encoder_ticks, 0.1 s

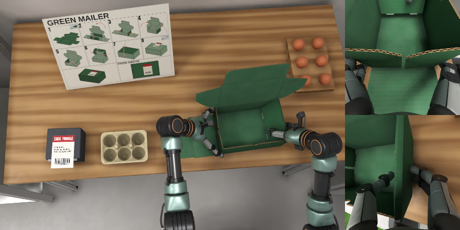R joints 21 -4 106 14 -98 93, 591 -147 49, 46 31 -83, 12 -95 -28, 34, tips 0 -26 146, 12 23 147, -12 26 148. L joints 37 0 69 50 -99 10, 605 63 29, 2 -76 -65, -100 0 -4, 126, tips 0 86 139, 12 -90 135, -12 -82 142. Torso joints 620. Base. Camera 296 260 1322, 29 -3 -96, -9 -100 0
2282,2001,3257,2205,936,3107,34,0,-26,146,12,23,147,-12,26,148,2464,2052,2830,2619,924,2159,126,0,86,139,12,-90,135,-12,-82,142,620,0,0,2048

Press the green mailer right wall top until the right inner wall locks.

2285,2004,3254,2219,934,3103,19,0,-26,145,12,20,146,-12,21,147,2508,2049,2755,2618,923,2110,126,0,72,145,12,-89,136,-12,-62,149,620,0,0,2048
